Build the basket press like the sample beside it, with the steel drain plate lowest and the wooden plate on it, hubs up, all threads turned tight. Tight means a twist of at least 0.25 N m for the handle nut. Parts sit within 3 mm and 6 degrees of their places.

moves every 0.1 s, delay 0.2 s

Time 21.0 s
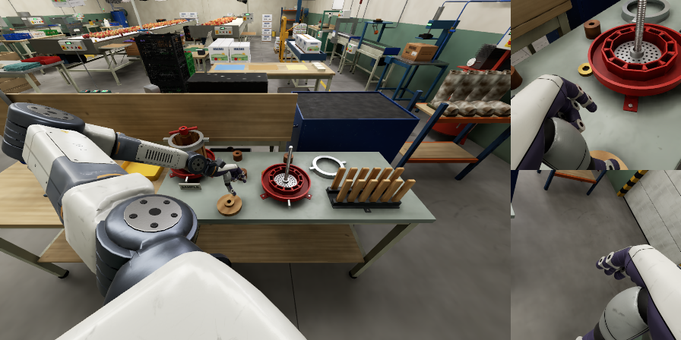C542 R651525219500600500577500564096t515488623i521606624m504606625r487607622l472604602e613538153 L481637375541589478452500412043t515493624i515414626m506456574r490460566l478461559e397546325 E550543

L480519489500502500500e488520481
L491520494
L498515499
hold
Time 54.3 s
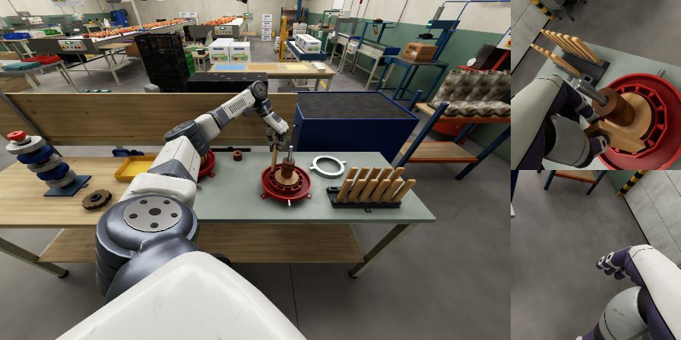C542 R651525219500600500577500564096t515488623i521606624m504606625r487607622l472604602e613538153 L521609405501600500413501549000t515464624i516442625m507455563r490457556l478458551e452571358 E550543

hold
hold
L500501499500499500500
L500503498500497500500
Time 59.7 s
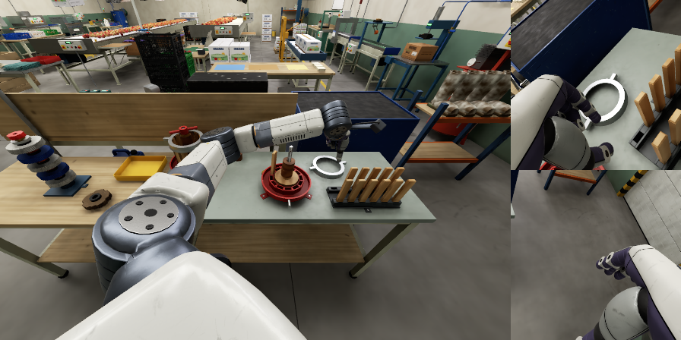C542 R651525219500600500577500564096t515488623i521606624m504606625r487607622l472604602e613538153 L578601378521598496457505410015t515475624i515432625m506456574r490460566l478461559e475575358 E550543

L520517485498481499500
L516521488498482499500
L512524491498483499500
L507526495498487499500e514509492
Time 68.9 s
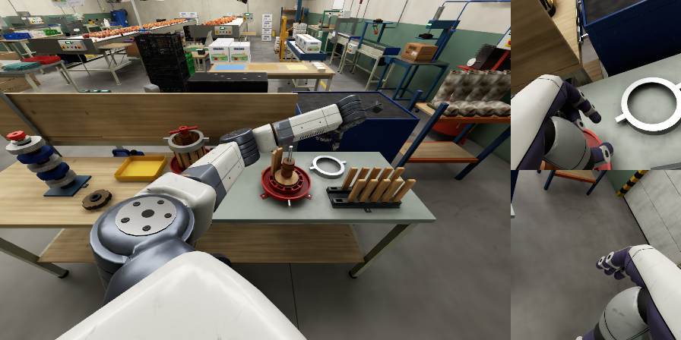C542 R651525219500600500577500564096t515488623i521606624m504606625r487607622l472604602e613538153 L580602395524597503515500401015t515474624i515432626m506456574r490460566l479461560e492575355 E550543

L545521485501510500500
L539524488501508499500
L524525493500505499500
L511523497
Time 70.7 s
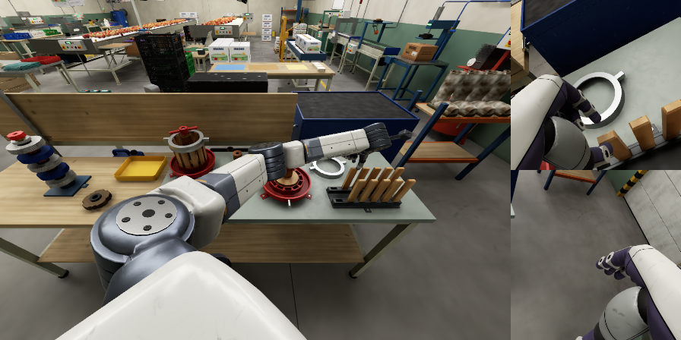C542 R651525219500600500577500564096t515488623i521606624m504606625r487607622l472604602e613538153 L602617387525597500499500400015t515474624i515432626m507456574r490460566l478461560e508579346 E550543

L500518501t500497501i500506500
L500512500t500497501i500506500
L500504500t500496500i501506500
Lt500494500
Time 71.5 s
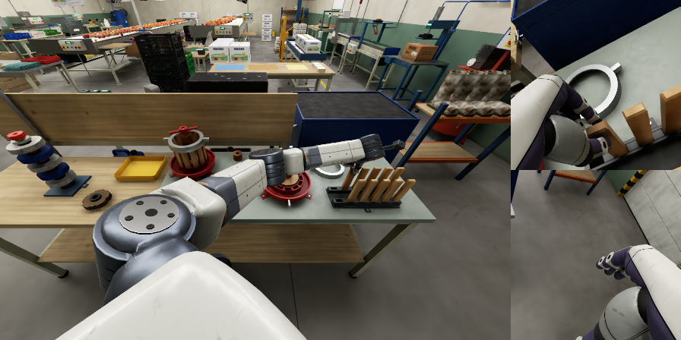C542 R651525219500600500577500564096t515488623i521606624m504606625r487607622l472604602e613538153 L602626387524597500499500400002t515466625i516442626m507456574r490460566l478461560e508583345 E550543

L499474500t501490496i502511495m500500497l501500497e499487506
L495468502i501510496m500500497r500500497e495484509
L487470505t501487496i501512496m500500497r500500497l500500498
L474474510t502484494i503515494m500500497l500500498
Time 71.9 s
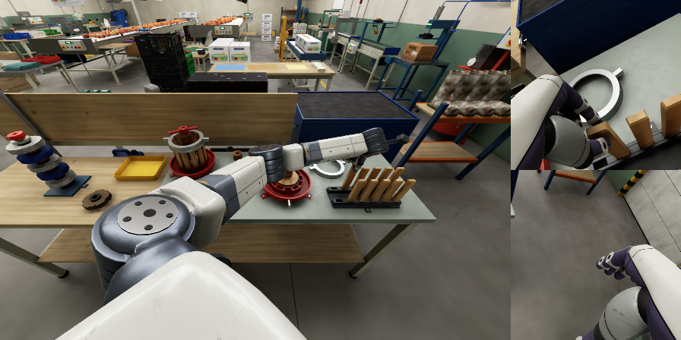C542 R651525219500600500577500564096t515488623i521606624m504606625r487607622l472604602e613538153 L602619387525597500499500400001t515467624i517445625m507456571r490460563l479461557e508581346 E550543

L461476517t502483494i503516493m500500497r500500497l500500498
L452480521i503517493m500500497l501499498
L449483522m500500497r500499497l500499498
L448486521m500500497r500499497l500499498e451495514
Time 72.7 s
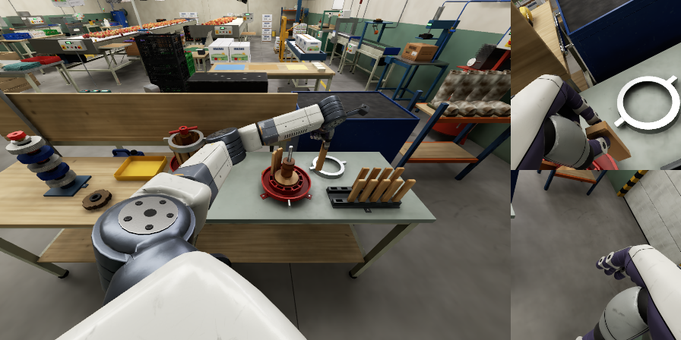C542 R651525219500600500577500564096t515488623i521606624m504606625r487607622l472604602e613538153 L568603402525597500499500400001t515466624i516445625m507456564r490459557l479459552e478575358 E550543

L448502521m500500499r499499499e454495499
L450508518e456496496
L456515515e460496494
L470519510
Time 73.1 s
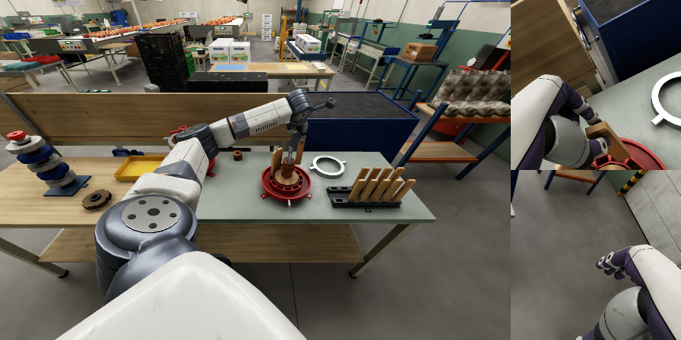C542 R651525219500600500577500564096t515488623i521606624m504606625r487607622l472604602e613538153 L546602411525597500499500400001t515466624i516445625m507455563r490458556l478458551e459573359 E550543

L485520505
L496513502
L499505501
hold
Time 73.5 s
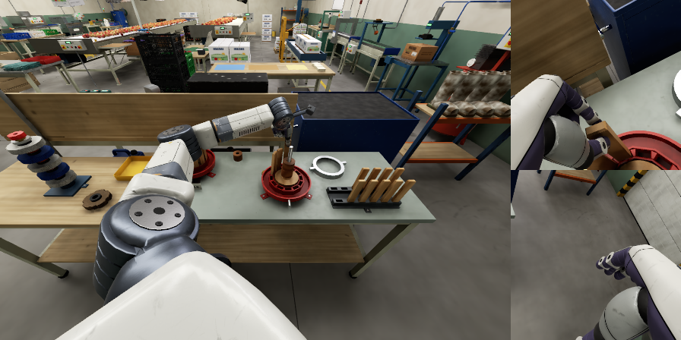C542 R651525219500600500577500564096t515488623i521606624m504606625r487607622l472604602e613538152 L535610414525597500499500400001t515466624i516445625m507455563r490458556l478458551e446573357 E550543

hold
hold
hold
L501501500500497500500t503483494r500499500
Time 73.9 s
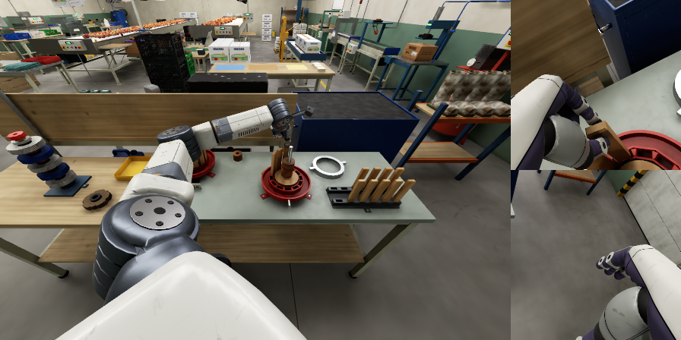C542 R651525219500600500577500564096t515488623i521606624m504606625r487607622l472604602e613538153 L535610414524597500499500400001t515466624i516445625m507455563r490458556l478458551e446573357 E550543

L501503500500493500500
L501504500500492500500
L501505501
L501506500
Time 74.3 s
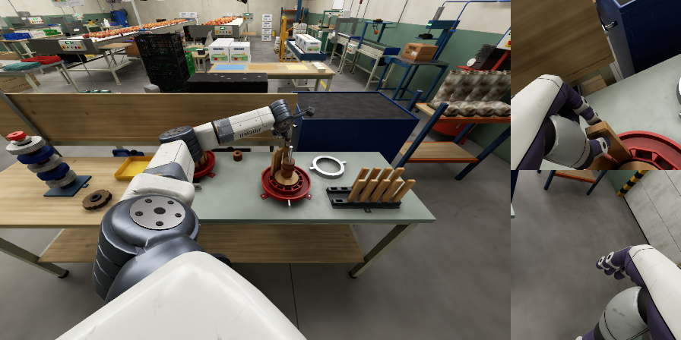C542 R651525219500600500577500564096t515488623i521606624m504606625r487607622l472604602e613538153 L535611414524597501506500400001t515466624i516445625m507455563r490457556l478458551e447574357 E550543

L500506499
L500505499501500500500
L500505499
L500505499501500501500
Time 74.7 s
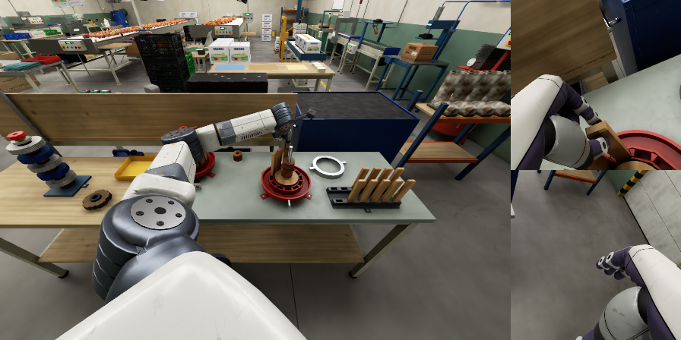C542 R651525219500600500577500564096t515488623i521606624m504606625r487607622l472604602e613538152 L535614414524597502508500400001t515466624i516445625m507455563r490457556l478458551e448575357 E550543

L500505499
L500505499501500500500
L500506499
L499506499
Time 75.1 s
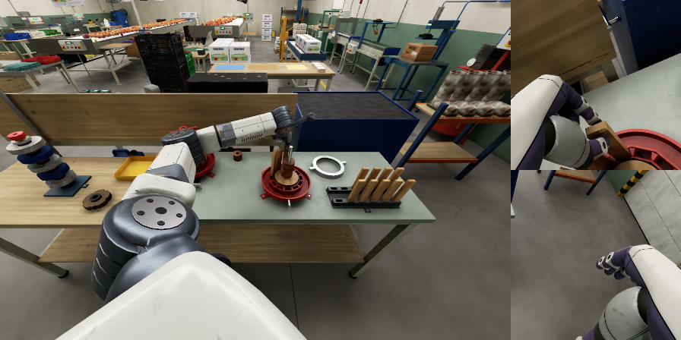C542 R651525219500600500577500564096t515488623i521606624m504606625r487607622l472604602e613538153 L535616414524597503508501400001t515466624i516445625m507455563r490457556l478458551e448576356 E550543

L500505499501500500500
L500505500
L500505500
L500505500
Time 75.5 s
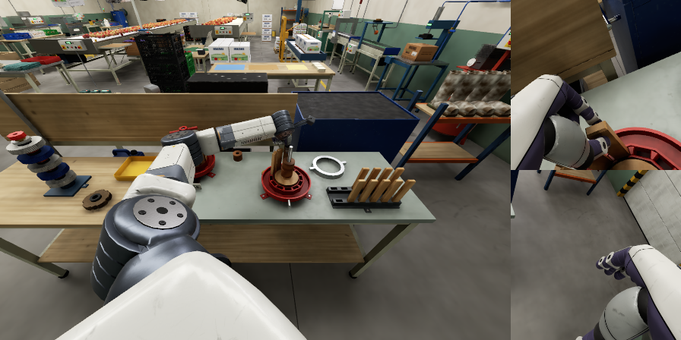C542 R651525219500600500577500564096t515488623i521606624m504606625r487607622l472604602e613538153 L535618414524597505508503400001t515466624i516445625m507455563r490457556l478458551e447577356 E550543

hold
hold
L500500500t502487496i502513495
Lt501496499i501504499
L500499500t500501500i500499500
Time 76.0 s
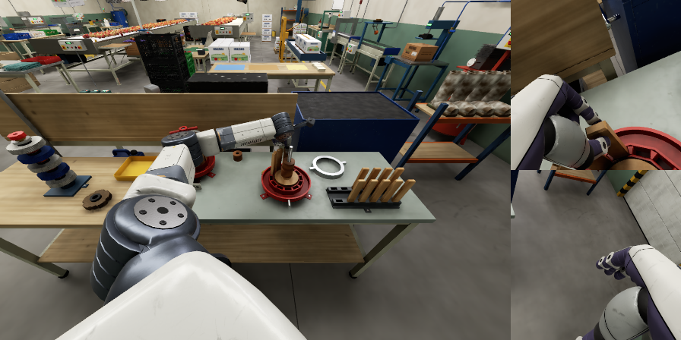C542 R651525219500600500577500564096t515488623i521606624m504606625r487607622l472604602e613538153 L535619414524597505508503400001t515466624i516445625m507455563r490457556l478458551e447577356 E550543

L500496500t500503500i500497500
L500486500t500505500i499495500
L501475500t500509500i499488499m500501505r500502503l501502502
L507470500t500506500i499490500m500501504r500503504l501502505
L515471499t500503500i499494500m500501508r500501505l500501504
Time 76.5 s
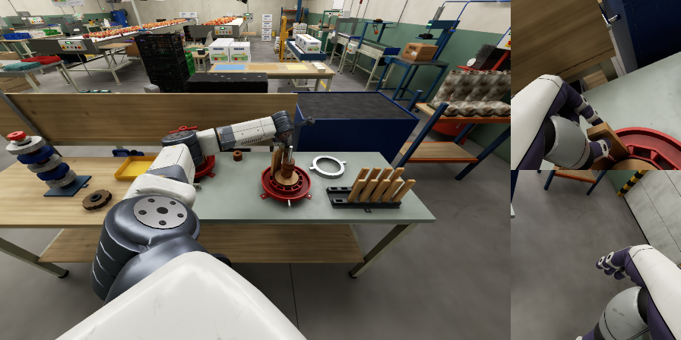C542 R651525219500600500577500564096t515488623i521606624m504606625r487607622l472604602e613538152 L535617414524597505508503400006t515469624i516441626m507455563r490457556l478458551e447576356 E550543

L530476494m500500504r500501503l500501503
L543481489t500499500m499499504r500500502e540499506
L550488481500501501500m499500502r500500502l500500502e543500504
L549493475500502500500m500500502r500500502l501500502e542500502
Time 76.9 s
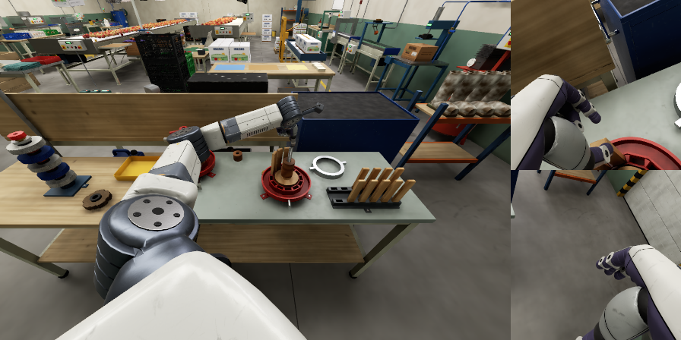C542 R651525219500600500577500564096t515488623i521606624m504606625r487607622l472604602e614538153 L541605413524597505508503400016t515475624i515432625m507456570r490459561l478460555e454575358 E550543

L546499469499502500500m500500502r500500502
L544502465499502500500m500500502r500500502l501500502
L542505463499503500500m500500502r500500502
L542506463r500500502
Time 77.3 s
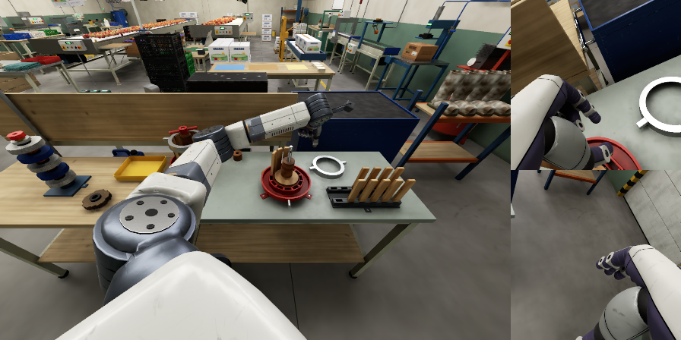C542 R651525219500600500577500564096t515488623i521606624m504606625r487607622l472604602e613538153 L561602403524597503506502400015t515474624i515432626m506456572r490459563l479461558e471575359 E550543

L542508463499502500500l500500501
L542509464499503500500e536502490
L543511465
L542512467500502499500
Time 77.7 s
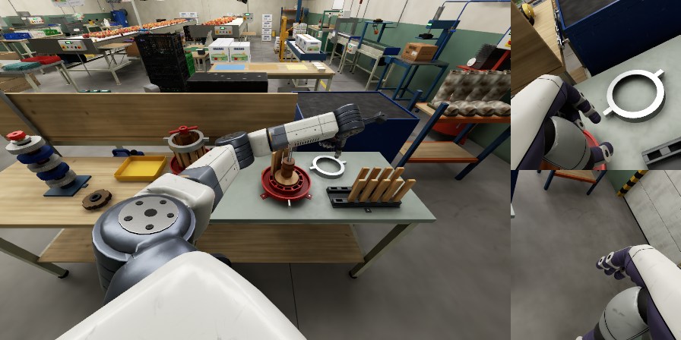C542 R651525219500600500577500564096t515488623i521606624m504606625r487607622l472604602e613538153 L579604387524597502503501400015t515474624i515432626m506457574r490459566l479461559e487578355 E550543

L539515472
L533518478500501500500
L521521487
L509521495
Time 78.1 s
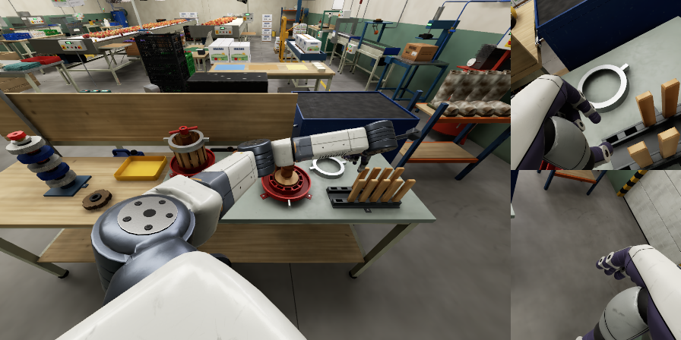C542 R651525219500600500577500564096t515488623i521606624m504606625r487607622l472604602e613538153 L596609374524597500500500400015t515474624i515432626m506457574r490459566l479461560e502580349 E550543

L501514500
hold
hold
hold
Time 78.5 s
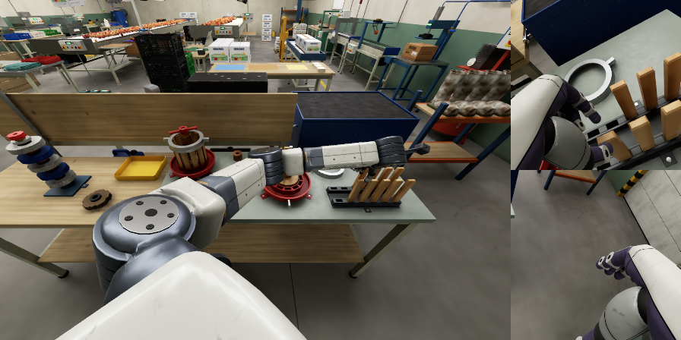C542 R651525219500600500577500564096t515488623i521606624m504606625r487607622l472604602e613538153 L602617370524597500499500400015t515474624i515432626m506457574r490459566l479461560e507583345 E550543

hold
L500500500
L500502500t500496500i500506500
L500510500
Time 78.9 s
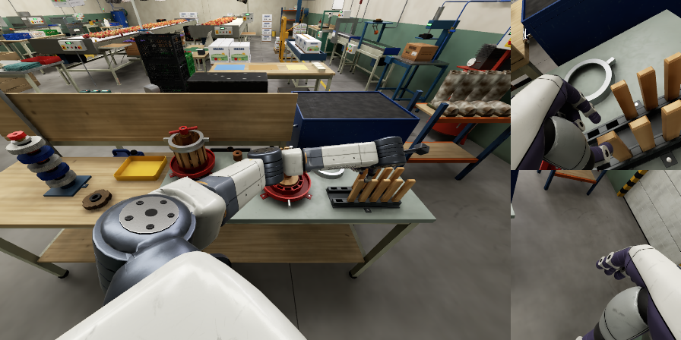C542 R651525219500600500577500564096t515488623i521606624m504606625r487607622l472604602e613538153 L602617370524597500499500400015t515474624i515432626m506457574r490459566l479461560e507583345 E550543

L501519500t500496500i501506500e499504499
L501522500t500496500i501506500e499506498
L500519500i501506500
L500512499t500497500i500506500
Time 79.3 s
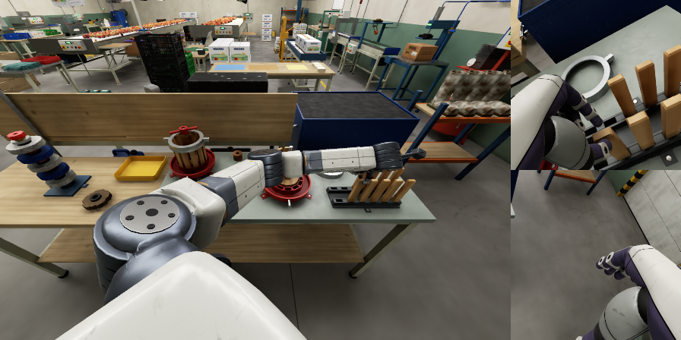C542 R651525219500600500577500564096t515488623i521606624m504606625r487607622l472604602e613538153 L602622370524597500499500400008t515470624i515438626m506456574r490459566l479461560e507584345 E550543

Lt500497500
Lt500501500
Lt500494498i501508497m500500499r500500499l500500499
Lt501488496i502514494m500500497r500500497l500500497
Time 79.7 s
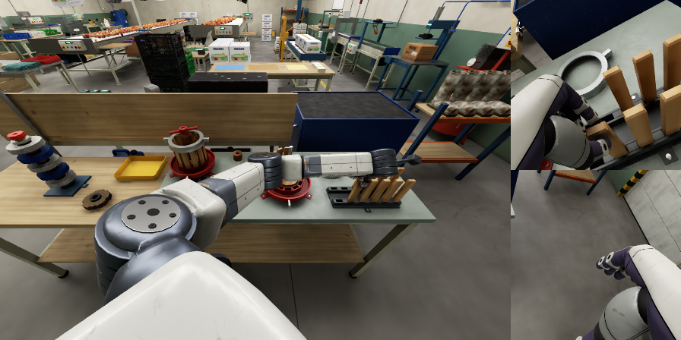C542 R651525219500600500577500564096t515488623i521606624m504606625r487607622l472604602e613538153 L602626370524597500499500400003t515468624i516443626m506456574r490459566l479461560e506586344 E550543

L500498501t502482494i503517493l501500497
L500487501i503515494m500500497r500500497
L499474501m500500497r500500497l501499497
L495469503500502500500m500500497
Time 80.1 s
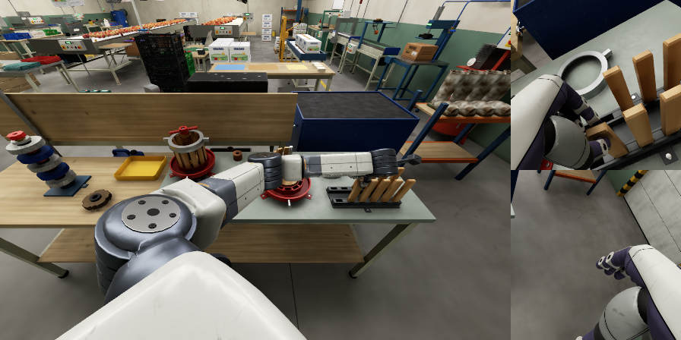C542 R651525219500600500577500564096t515488623i521606624m504606625r487607622l472604602e613538153 L602626370524597500499500400001t515467624i516445625m506456571r490459563l479461557e506586344 E550543

L489470508500505500500m500500497r500500497
L478474517499508500500i502516493m500500497r500499497l500500498
L466478526499510500500e460488522
L458482533500511500500m500500497r500499497l500500498
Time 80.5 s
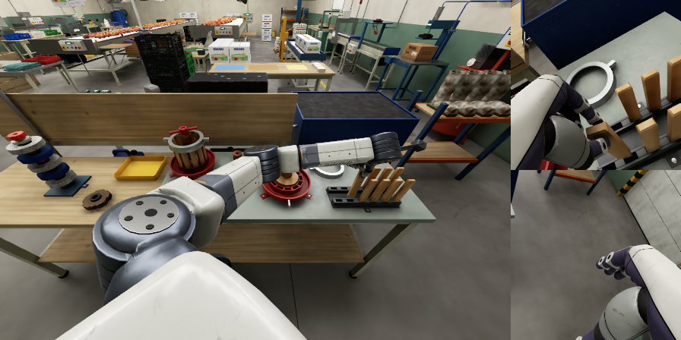C542 R651525219500600500577500564096t515488623i521606624m504606625r487607622l472604602e613538153 L599614372524597499495500400001t515466624i518445625m507456568r490459560l479460554e504582347 E550543

L456485534500512500500
L456488534500512500500
L456488534500512500500t504484495m500499498r499499499l500499499
L456489534500512500500
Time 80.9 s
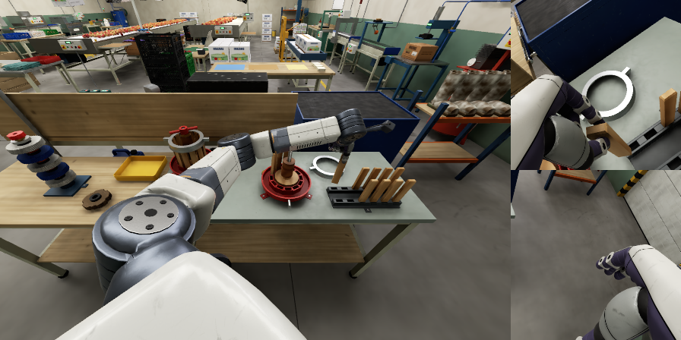C542 R651525219500600500577500564096t515488623i521606624m504606625r487607622l472604602e614538153 L582606385524597495478500402000t514466624i519445625m507456564r490458557l479460552e486578355 E550543

L455491534500512500500
L454495534500511500500e457489502
L453499533500511500500
L455507529500510500500
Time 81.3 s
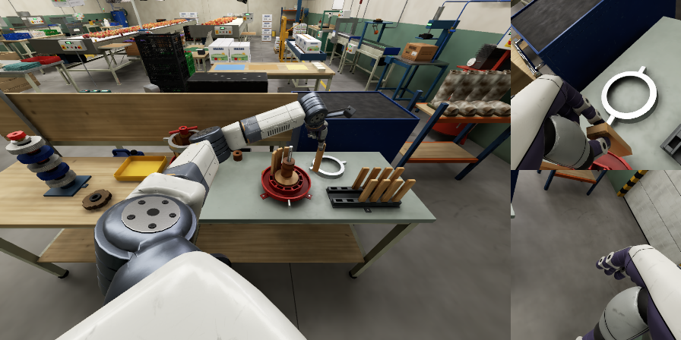C542 R651525219500600500577500564096t515488623i521606624m504606625r487607622l472604602e613538153 L563602399522597491462500408001t515466624i519445625m507455563r490458556l478459551e467575359 E550543

L460514525500509500500
L473518516t505484495r500499499l500499499
L486519508
L496513502
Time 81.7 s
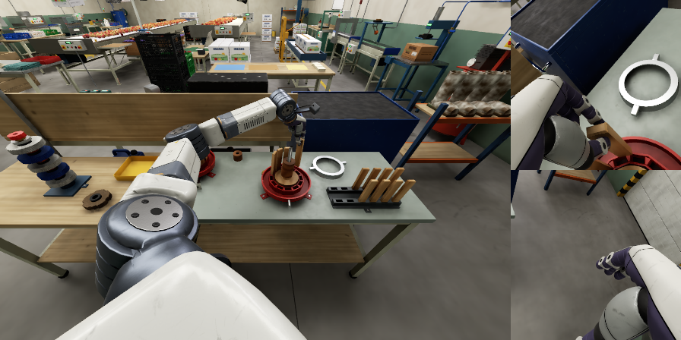C542 R651525219500600500577500564096t515488623i521606624m504606625r487607622l472604602e613538153 L546606411521597488450500414001t515466624i519445625m507455563r490458556l478459551e452573358 E550543

L499505500500500500500
L500500500
hold
hold
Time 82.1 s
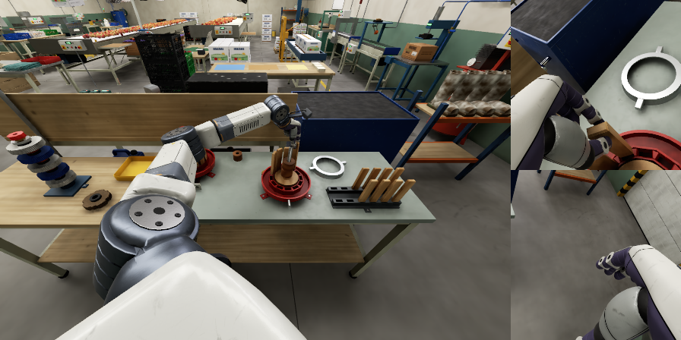C542 R651525219500600500577500564096t515488623i521606624m504606625r487607622l472604602e613538153 L544610412521597488449500414001t517467624i519445625m507455563r490457555l478458551e448574357 E550543

L500501500500498500500
L499501499500495500500
L497502498500493500500
L497502499500492500500
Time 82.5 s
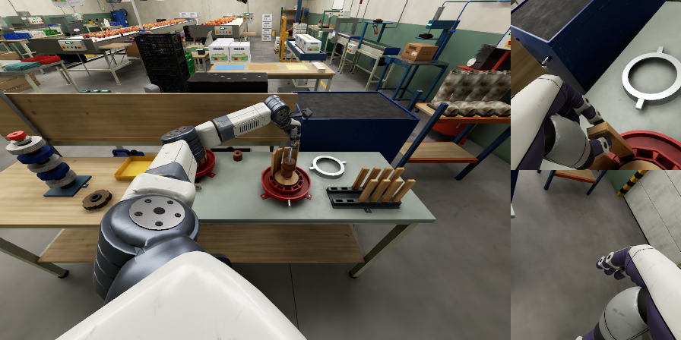C542 R651525219500600500577500564096t515488623i521606624m504606625r487607622l472604602e613538153 L544611412521597488451500413001t517467624i519445625m507455563r490457555l478458551e449574357 E550543

L497503499500494500500
L499504499
L500505500
L501506500500500501500
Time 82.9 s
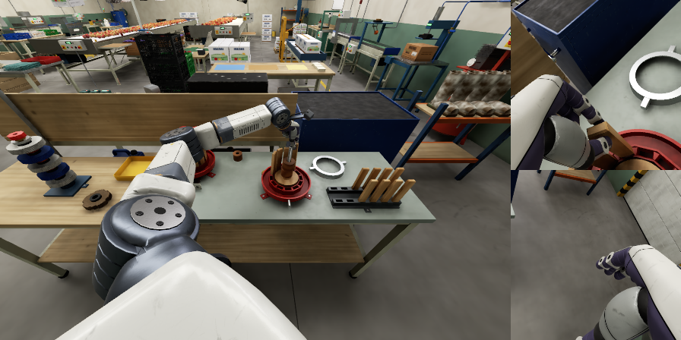C542 R651525219500600500577500564096t515488623i521606624m504606625r487607622l472604602e613538153 L542612412522597491459500409001t517467624i519445625m507455563r490457555l478458551e447574357 E550543

L502506500t504483494i500515494
L502505500500500501500
L501505500500500501500
L501505500
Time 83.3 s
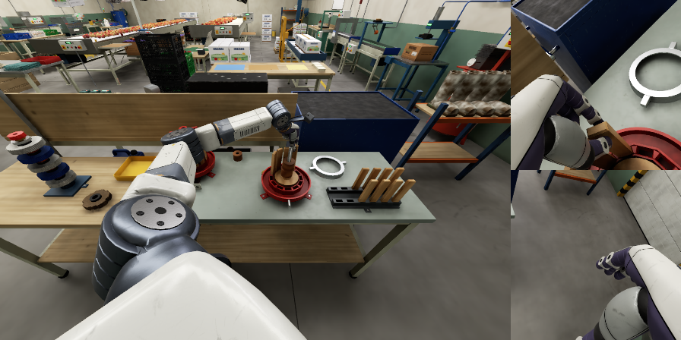C542 R651525219500600500577500564096t515488623i521606624m504606625r487607622l472604602e613538153 L543614412521597490459500409001t516466624i517445625m507455563r490457555l478458551e448575357 E550543

L501506500500500501500
L501506500
L501506499500500501500
L502506499500499502500
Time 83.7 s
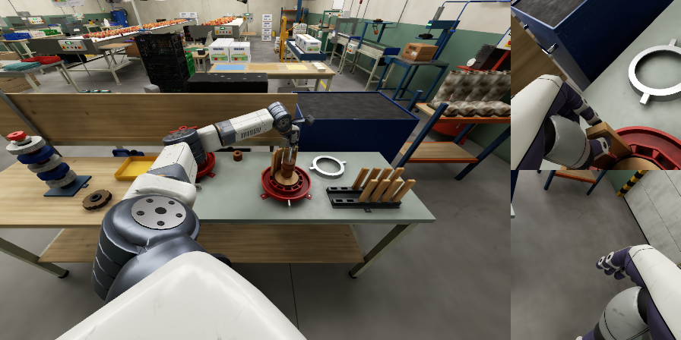C542 R651525219500600500577500564096t515488623i521606624m504606625r487607622l472604602e613538153 L543616412520597491459500409001t516466624i516445625m507455563r490457555l478458551e449576357 E550543

L501506500
L501506500
L500505501500500500500
hold
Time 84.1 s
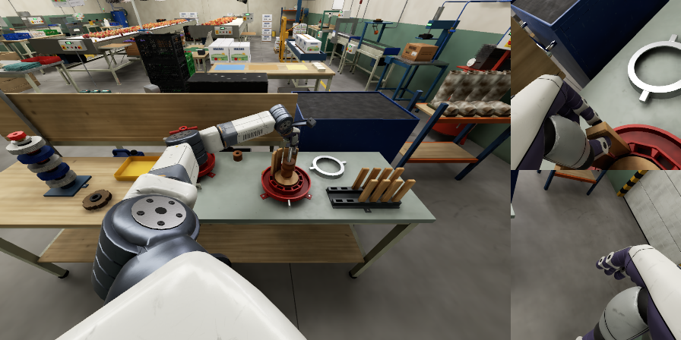C542 R651525219500600500577500564096t515488623i521606624m504606625r487607622l472604602e613538153 L544618412518598491460499408001t516466624i516445625m507455563r490457555l478458551e450577357 E550543

L499501500
hold
hold
Lt504488496i502511496
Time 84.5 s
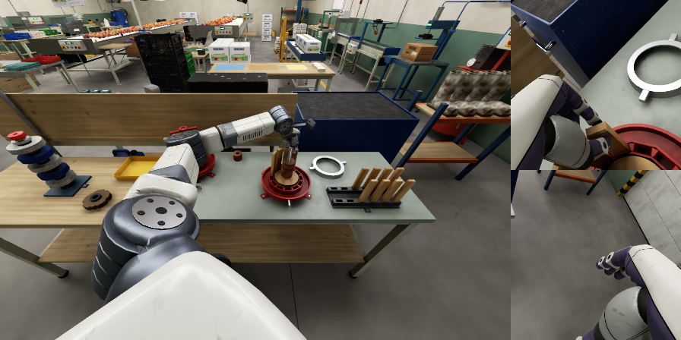C542 R651525219500600500577500564096t515488623i521606624m504606625r487607622l472604602e613538153 L544619412519598491460499409001t516466624i516445625m507455563r490457555l478458551e450577357 E550543

L500500500t501496499i500504499
L500499500t500501500i500499500
L500497501t500503500i499497500
L500487500t500505500i499495500
L501476500t500509500i499488499m500501505r500502504l501502503
L505471498t500506500i499490499m500501504r500501503l500501503e504489504
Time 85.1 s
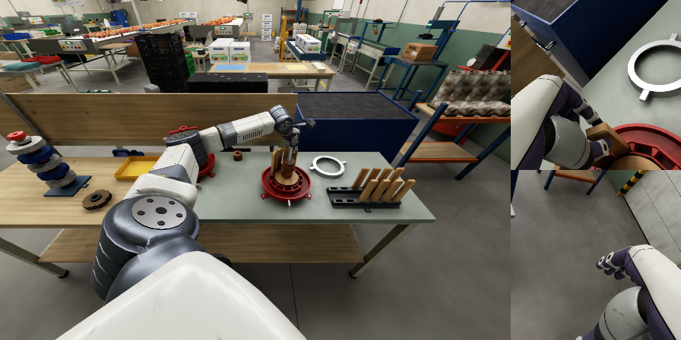C542 R651525219500600500577500564096t515488623i521606624m504606625r487607622l472604602e613538152 L544618412518598491460499408005t515469624i516442626m507455563r490457555l478458551e450577357 E550543

L511473496t500502500i500494500m500501508r500502507l500501504
L524478492r500501504l500501503
L537483488m500499504l501502504
L547490484500497500500m500500502r500500502
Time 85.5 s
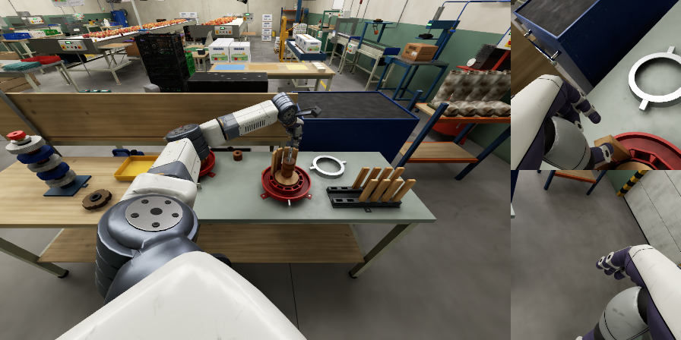C542 R651525219500600500577500564096t515488623i521606624m504606625r487607622l472604602e614538153 L547607411519598491460499408015t515475624i515432625m507457569r490459561l478459554e452573358 E550543

L550497483500494500500m500500502r500500502l501501503
L550503482500492499500r500500502
L549505482500491499500m499500502r500500502
L550505483501490499500r500500502l500500501e549502492
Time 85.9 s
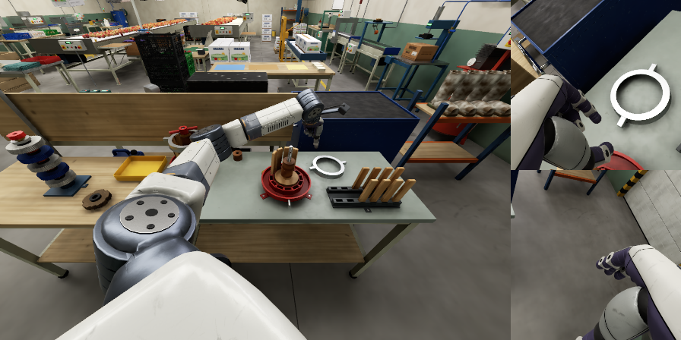C542 R651525219500600500577500564096t515488623i521606624m504606625r487607622l472604602e613538153 L566604404519598491465499406015t515474624i515432626m507457573r490460564l479461558e468574359 E550543

L550506483501489499500m500500501e549497490
L550506483501490499500e551498486
L550506482500490499500e553499481
L550507482500490499500e554496477
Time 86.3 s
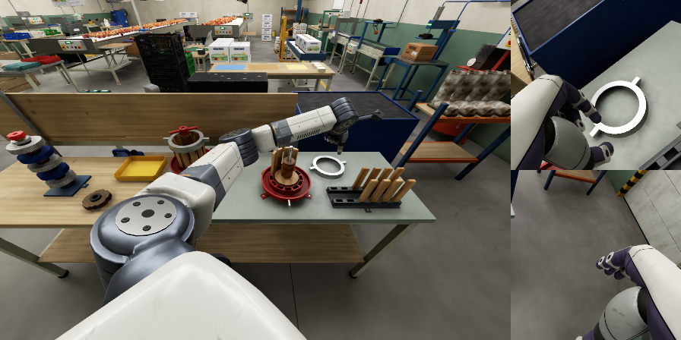C542 R651525219500600500577500564096t515488623i521606624m504606625r487607622l472604602e613538153 L587606397522597495479500402014t515474624i515432626m506457574r490460566l478461559e488575356 E550543

L548508483500490499500
L541511486501491499500
L531515489501493499500
L518519494500495499500
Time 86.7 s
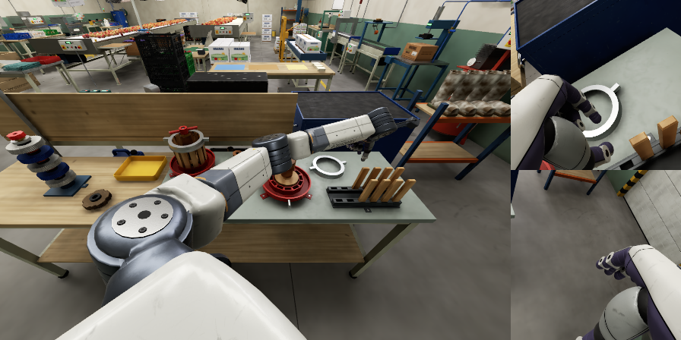C542 R651525219500600500577500564096t515488623i521606624m504606625r487607622l472604602e613538153 L607609390524597498493499400014t515474624i515432626m507457574r490460566l478461559e510573346 E550543

L507520498500497500500
L501514500
hold
L500500500
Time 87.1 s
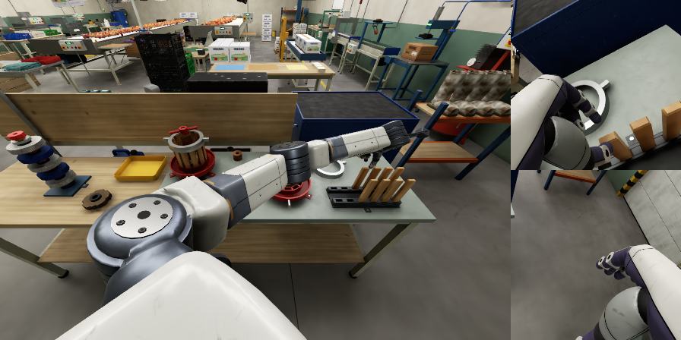C542 R651525219500600500577500564096t515488623i521606624m504606625r487607622l472604602e613538153 L614617387524597500499500400014t515474624i515432626m507457574r490460566l478461559e522573338 E550543

hold
hold
L500510500t500496500i500505500
L501520499
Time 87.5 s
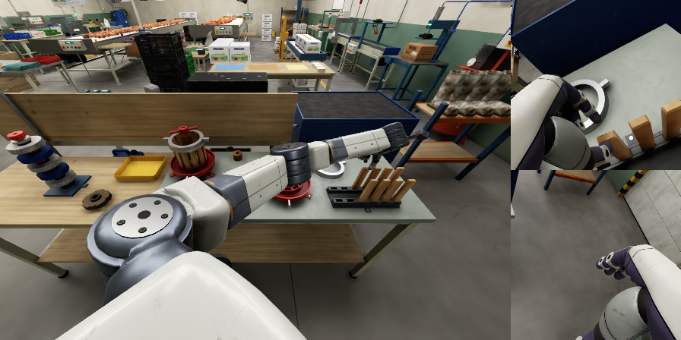C542 R651525219500600500577500564096t515488623i521606624m504606625r487607622l472604602e613538153 L614617387524597500499500400014t515474624i515432626m507457574r490460566l478461559e522574338 E550543

L501524499i500505500
L500519500t499497500i500506500
L499511500t499497500i500506500
Li501506500
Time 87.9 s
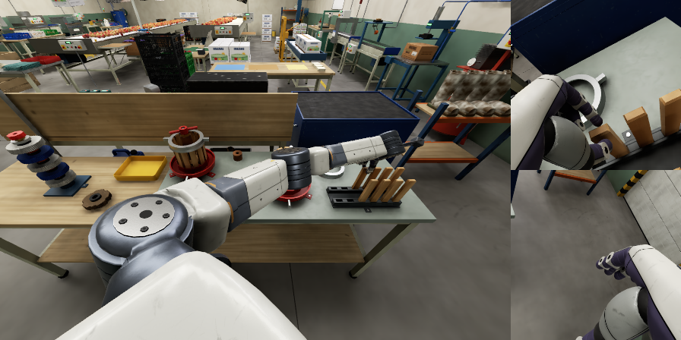C542 R651525219500600500577500564096t515488623i521606624m504606625r487607622l472604602e613538153 L614624387524597500499500400008t516470624i516437626m507457574r490460566l478461559e522576336 E550543

Lt500497501
Lt500496501
Lt500498499i500504498
L500498500t501492497i501511496m500500498r500500498l501499499
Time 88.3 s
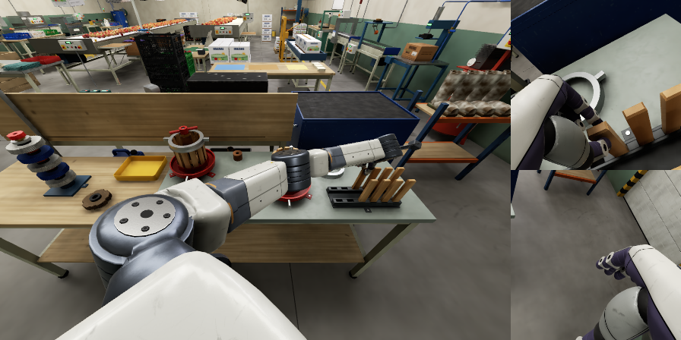C542 R651525219500600500577500564096t515488623i521606624m504606625r487607622l472604602e613538153 L614626387524597500499500400003t515468625i516443626m507457574r490460566l478461559e522578336 E550543

L500487500t502487495i503516494m500500497r500500497l501499497
L500473501500501500500t502484494i503515494m500500497
L495460502500506500500i503515494m500500497r500500497l501500497e487485516
L489452503500513499500t502483495i502516494m500500497r500500497l501500498
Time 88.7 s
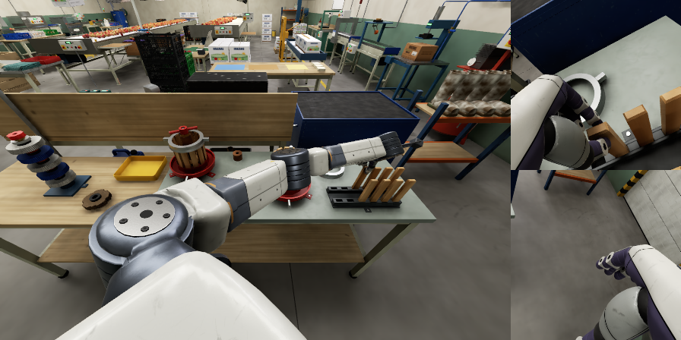C542 R651525219500600500577500564096t515488623i521606624m504606625r487607622l472604602e613538153 L614623387524597500499500400001t515467624i517445625m507457572r490459564l479461557e522577336 E550543

L477453507500517500500t502484495m500500497l500500498
L466457511500519500500m500500497r500500497l500500498
L457466514499520500500
L452473514499521500500t504485495m500500497r500499497l500499498
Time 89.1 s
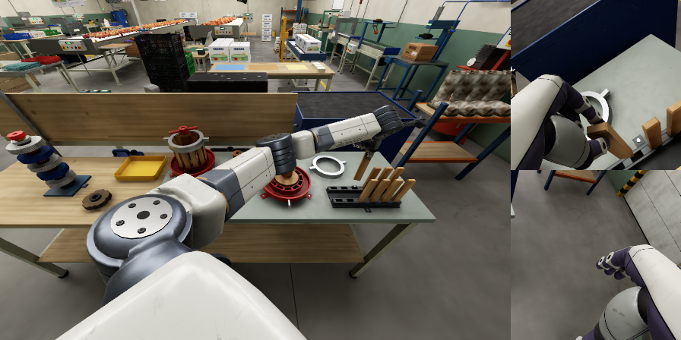C542 R651525219500600500577500564096t515488623i521606624m504606625r487607622l472604602e613538153 L607604389524597496481501402000t514466624i519445626m507457568r490460561l479460555e513572345 E550543

L449481515500521500500e443499521
L447486516500521500500m500500497r500499498l500499498e444497517
L446494517499520500500
L446500517499520500500
